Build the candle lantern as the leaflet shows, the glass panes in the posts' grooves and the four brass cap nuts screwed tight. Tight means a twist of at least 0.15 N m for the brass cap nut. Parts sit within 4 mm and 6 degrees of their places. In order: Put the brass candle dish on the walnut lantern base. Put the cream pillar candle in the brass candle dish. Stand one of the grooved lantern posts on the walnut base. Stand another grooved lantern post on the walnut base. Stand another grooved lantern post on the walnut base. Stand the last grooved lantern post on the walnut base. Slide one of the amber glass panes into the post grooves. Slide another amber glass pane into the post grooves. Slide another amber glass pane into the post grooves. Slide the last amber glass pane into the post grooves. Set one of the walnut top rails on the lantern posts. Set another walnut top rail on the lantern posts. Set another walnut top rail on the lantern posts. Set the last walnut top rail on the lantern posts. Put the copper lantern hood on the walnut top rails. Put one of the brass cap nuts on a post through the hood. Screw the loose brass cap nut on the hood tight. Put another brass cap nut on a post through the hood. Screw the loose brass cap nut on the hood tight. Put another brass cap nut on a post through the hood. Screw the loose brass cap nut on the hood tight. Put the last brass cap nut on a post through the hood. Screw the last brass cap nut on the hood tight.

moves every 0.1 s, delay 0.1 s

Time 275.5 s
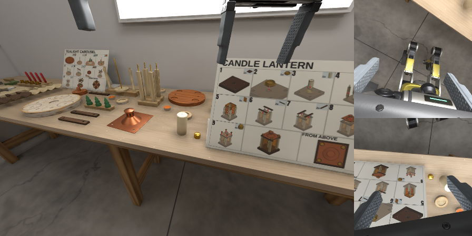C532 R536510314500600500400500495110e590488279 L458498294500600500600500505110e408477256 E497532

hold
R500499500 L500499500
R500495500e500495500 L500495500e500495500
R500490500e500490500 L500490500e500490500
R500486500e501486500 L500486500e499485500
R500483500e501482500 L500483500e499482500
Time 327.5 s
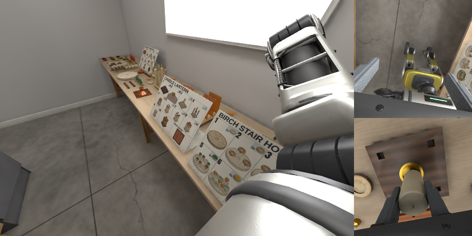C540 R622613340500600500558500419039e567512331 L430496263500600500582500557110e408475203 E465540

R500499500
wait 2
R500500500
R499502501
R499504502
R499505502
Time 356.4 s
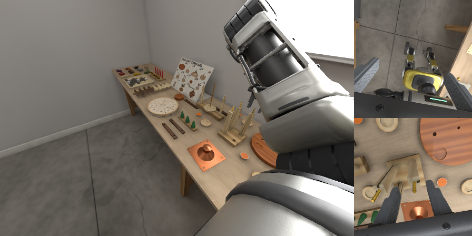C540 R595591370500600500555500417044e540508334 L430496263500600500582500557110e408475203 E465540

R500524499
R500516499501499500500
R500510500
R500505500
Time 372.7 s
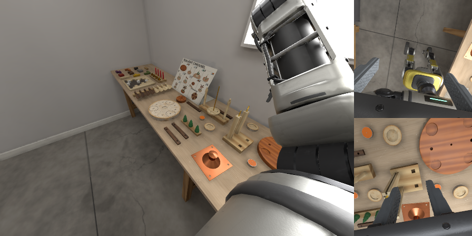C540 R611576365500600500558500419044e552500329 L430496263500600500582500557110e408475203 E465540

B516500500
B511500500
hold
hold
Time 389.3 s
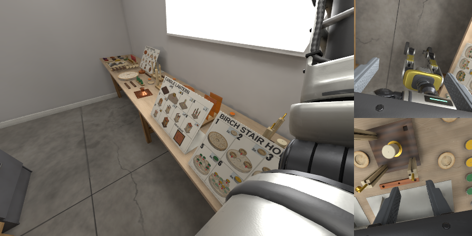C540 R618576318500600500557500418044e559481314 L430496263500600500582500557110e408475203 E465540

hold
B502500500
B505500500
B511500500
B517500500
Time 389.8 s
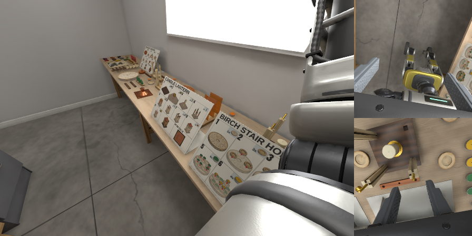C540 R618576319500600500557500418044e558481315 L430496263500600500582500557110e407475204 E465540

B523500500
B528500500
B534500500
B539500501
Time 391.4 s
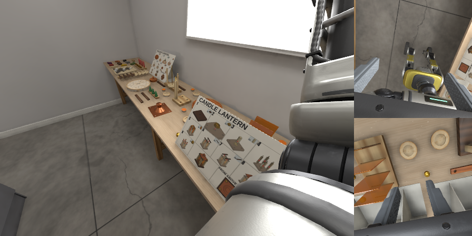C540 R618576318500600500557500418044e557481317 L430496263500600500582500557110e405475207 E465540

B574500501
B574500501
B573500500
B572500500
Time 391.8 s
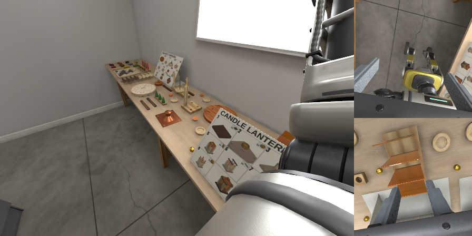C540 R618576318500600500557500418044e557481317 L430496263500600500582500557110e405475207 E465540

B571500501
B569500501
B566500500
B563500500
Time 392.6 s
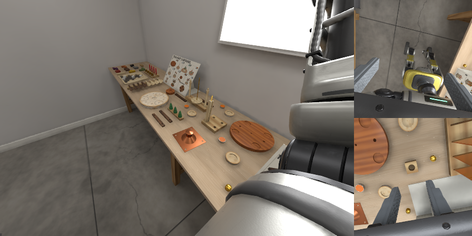C540 R618576318500600500557500418044e557481316 L430496263500600500582500557110e406475205 E465540

B544500500
B539500500
B533500500
B528500500
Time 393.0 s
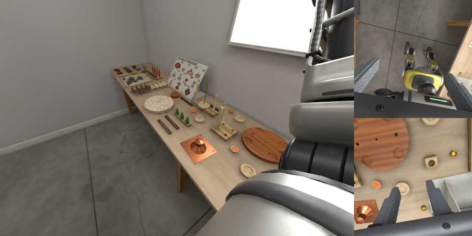C540 R618576318500600500557500418044e558481315 L430496263500600500582500557110e407475204 E465540

B523500500
B517500500
B511500500
hold
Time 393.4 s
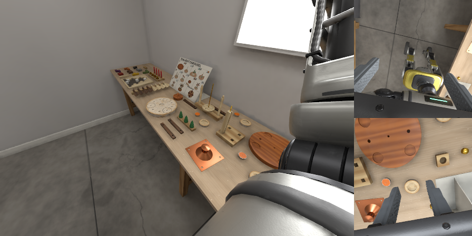C540 R619576318500600500557500418044e559481314 L430496263500600500582500557110e408475203 E465540

hold
hold
hold
hold
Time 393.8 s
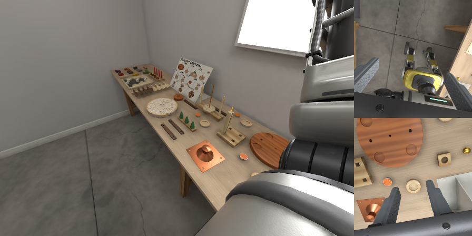C540 R618576319500600500557500418044e559481314 L430496263500600500582500557110e407475204 E465540

hold
hold
R491498510500492500500
R480498522500483500500
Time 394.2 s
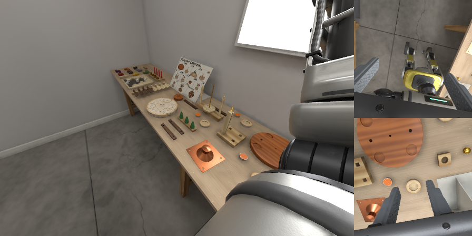C540 R618576319500600500558500419044e558481314 L430496263500600500582500557110e407475203 E465540

R471499533500475500500
R466500538500470500500
R464500540500468500500
R464500541500468500500
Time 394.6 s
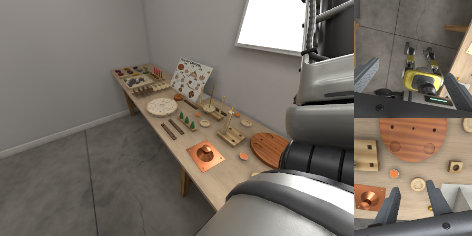C540 R605576333500600500585500447044e548479314 L430496263500600500582500557110e408475203 E465540

R464500541500468500500
R464500541500468501500
R464500540500469501500
R464500540500469501500
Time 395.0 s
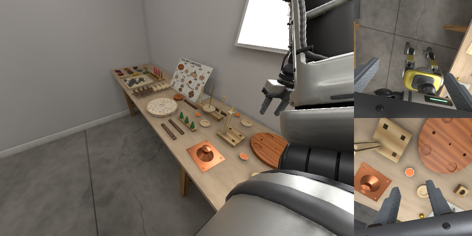C540 R590576351500600499600500493044e542480315 L430496263500600500582500557110e408475203 E465540

R464500541501468500500
R465501540501469500500
R469503535500472500500
R476507527500477501500
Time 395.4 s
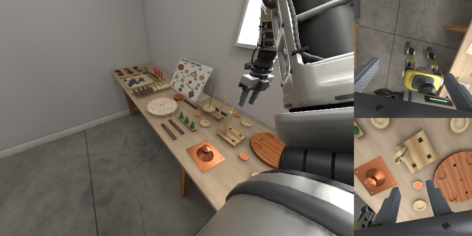C540 R574576368500600500592500539044e538484319 L430496263500600500582500557110e408475203 E465540

R486513515500485501500
R495515505501493500500
R500510501501498500500
hold
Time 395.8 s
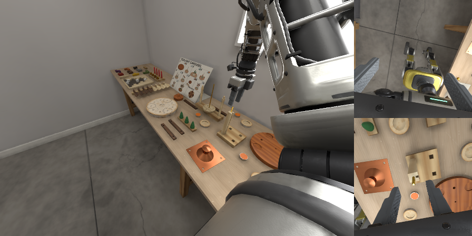C540 R569581374500600500583500556044e539487322 L430496263500600500582500557110e408475203 E465540

R500500500
hold
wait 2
R500510500
R500521499
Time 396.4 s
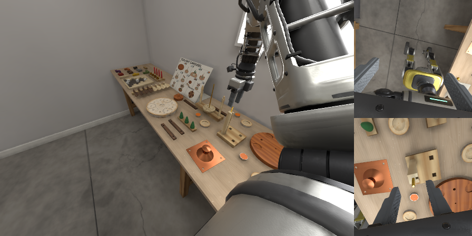C540 R569582374500600500583500556044e539488322 L430496263500600500582500557110e408475203 E465540

R501530499500499500500
R502534500
R501531499
R501525499
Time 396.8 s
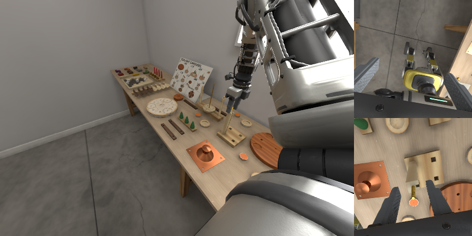C540 R570595374500600500583500556044e541494327 L430496263500600500582500557110e408475203 E465540

R500517499
R500510500
R500505500
hold
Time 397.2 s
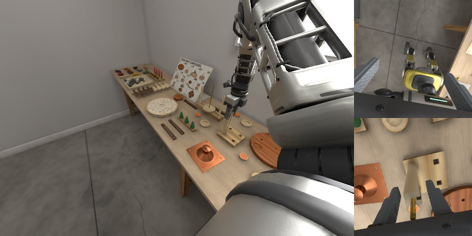C540 R570602373500600500583500556044e542497329 L430496263500600500582500557110e408475203 E465540

R500500500
hold
R500500500500500500460
R500500500499500500460
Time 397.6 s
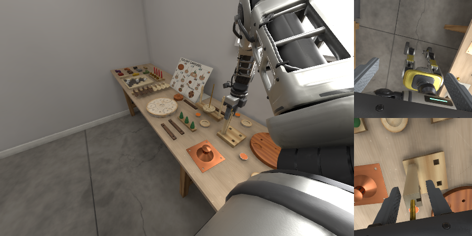C540 R570602373500600500583500556027e542497329 L430496263500600500582500557110e408475203 E465540

R500500500499500500473
hold
R500499500
R500494500
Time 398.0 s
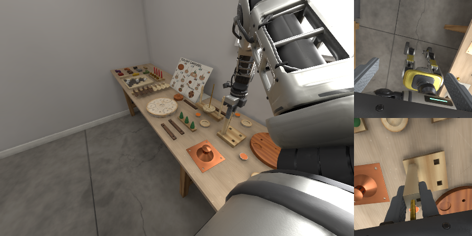C540 R570602373500600499583500556022e542498329 L430496263500600500582500557110e408475203 E465540

R500487500
R500477500501503500500
R500468500500508500500e497482488
R500457500500517500500e491480486
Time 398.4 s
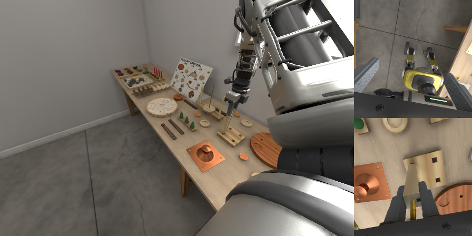C540 R570593373500600500586500552022e541492325 L430496263500600500582500557110e408475203 E465540

R500449500500526500500
R501446499500531500500
R504446498500532500500
R510448495500531500500
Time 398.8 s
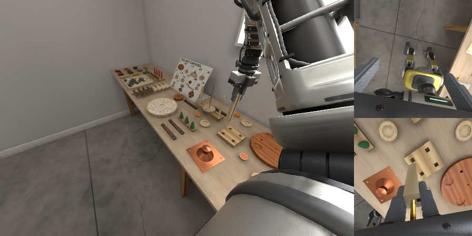C540 R571570373500600500599500511022e534485319 L430496263500600500582500557110e408475203 E465540

R516450492499531500500
R524456488499531501500
R532462484500531500500
R540471480500532500500
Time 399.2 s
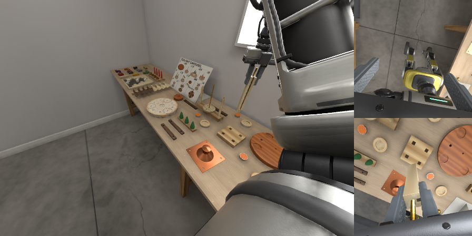C540 R580550368499600500594501465022e534480315 L430496263500600500582500557110e408475203 E465540

R544479478500531500500e520496498
R546488478500530500500e523498500
R544494478500529500500e522501503
R535498483499522499500e517503503
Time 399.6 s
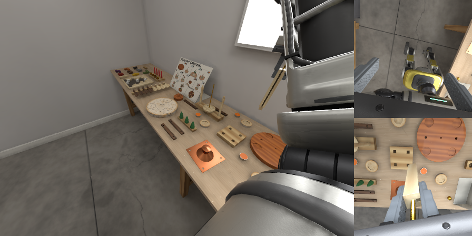C540 R600544358499600501568501427022e543480315 L430496263500600500582500557110e407475203 E465540

R523500489499515499500
R511500494
R503500498500502500500
hold
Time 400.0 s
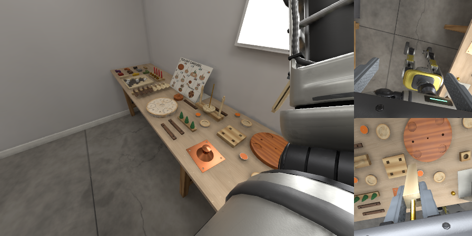C540 R606544355500600500557500418022e547480315 L430496263500600500582500557110e408475203 E465540

hold
B498500500
B495500500
B489500500
B483500500
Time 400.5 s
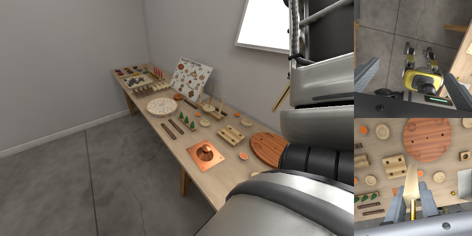C540 R606544355500600500557500418022e547480314 L430496263500600500582500557110e408475203 E465540

B477500499
B472500499
B466500499
B461500500
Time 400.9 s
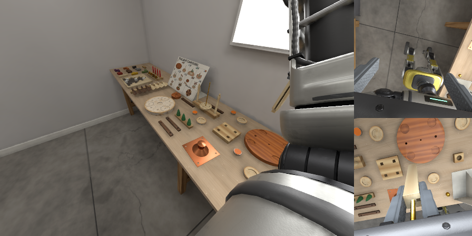C540 R606544355500600500558500418022e548480313 L430496263500600500582500557110e409475202 E465540

B456500500
B452500499
B448500499
B444500499
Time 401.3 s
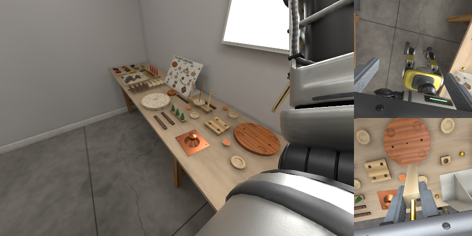C540 R606544355500600500558500418022e548480313 L430496263500600500582500557110e409475201 E465540

B440500499
B436500499
B433500499
B431500499
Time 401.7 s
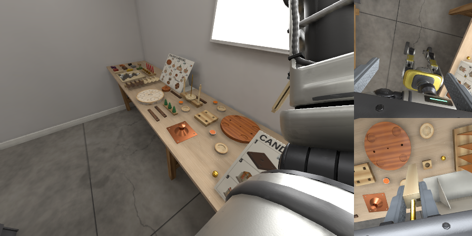C540 R606544355500600500558500418022e549480312 L430496263500600500582500557110e410475200 E465540

B429500499
B428500499
B427500498
B426500498
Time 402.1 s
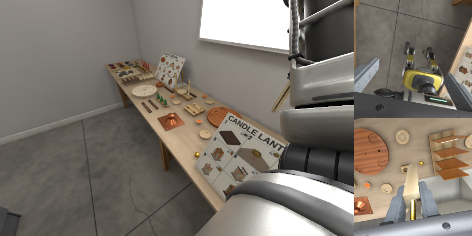C540 R606544355500600500558500418022e549480312 L430496263500600500582500557110e410475200 E465540

B426500499
B426500499
B427501499
B428501499
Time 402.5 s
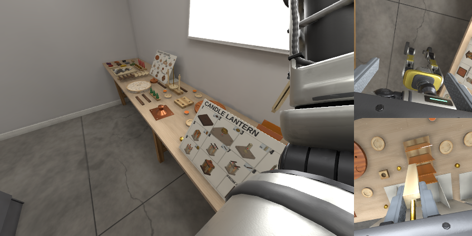C540 R606544355500600500558500418022e549480312 L430496263500600500582500557110e410475200 E465540

B429500499
B431500499
B434500499
B438500499
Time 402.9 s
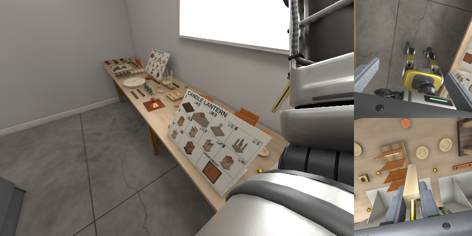C540 R606544355500600500558500418022e548480313 L430496263500600500582500557110e409475201 E465540

B441500499
B444500499
B448500499
B453500499
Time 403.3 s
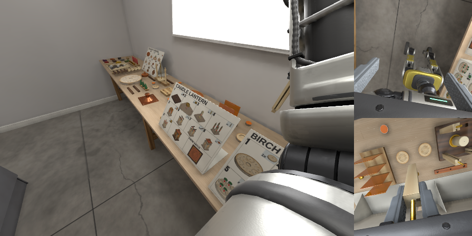C540 R606544355500600500558500418022e548480313 L430496263500600500582500557110e409475201 E465540

B458500499
B462500499
B467500499
B473500500
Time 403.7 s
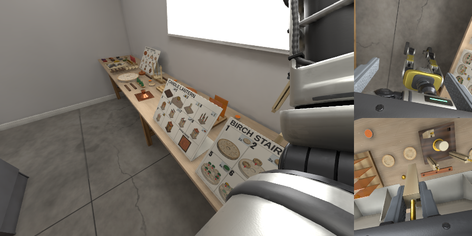C540 R606544355500600500558500418022e547480314 L430496263500600500582500557110e408475202 E465540

B479500500
B484500500
B490500500
hold
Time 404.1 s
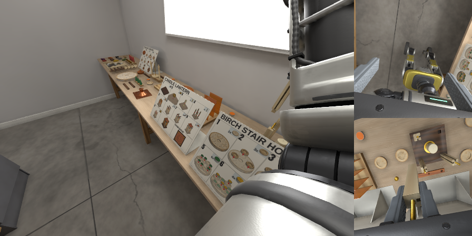C540 R606544355500600500558500418022e547480315 L430496263500600500582500557110e408475203 E465540

hold
hold
hold
hold
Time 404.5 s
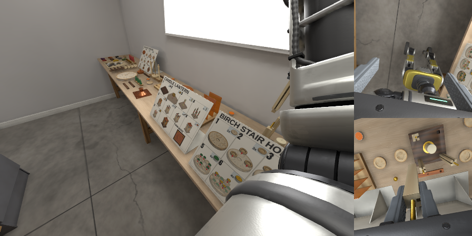C540 R606544355500600500558500418022e547480315 L430496263500600500582500557110e408475203 E465540

hold
hold
R512499494500509500500
R526499487500518500500
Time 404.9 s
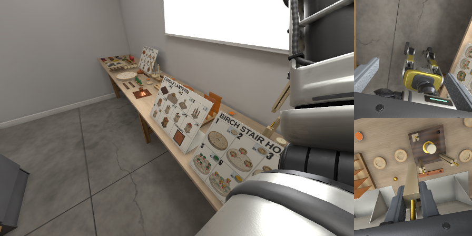C540 R606544355500600500556500417022e548480316 L430496263500600500582500557110e408475203 E465540

R538503482500526500500
R545508479500531500500
R546515479500533500500
R543522480500533499500
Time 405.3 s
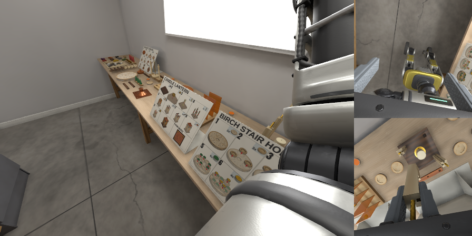C540 R623546347499600500519500402022e560485318 L430496263500600500582500557110e408475203 E465540

R537531482500533499500
R531539485500533499500
R523545489500533500500e521523508
R516549493500534500500e517524508
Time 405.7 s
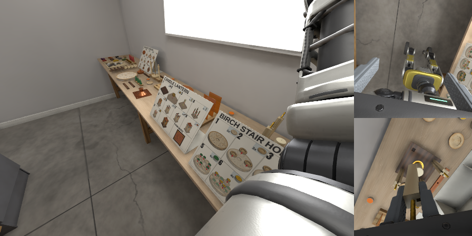C540 R638560340500600500469500405022e571495321 L430496263500600500582500557110e408475203 E465540

R509551496500534500500e512525510
R504550498500532500500e508525510
R501542499500526500500e506520507
R500533500500520500500e504516505
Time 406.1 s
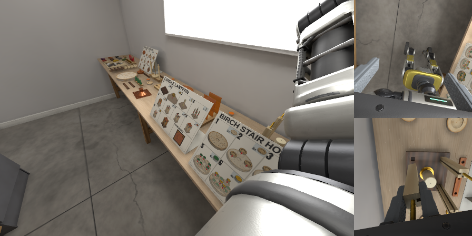C540 R642582338500600500428500430022e575505325 L430496263500600500582500557110e408475203 E465540

R499527500500511500500e504512503
R499523500500504500500e505509501
R500513500
R500504500
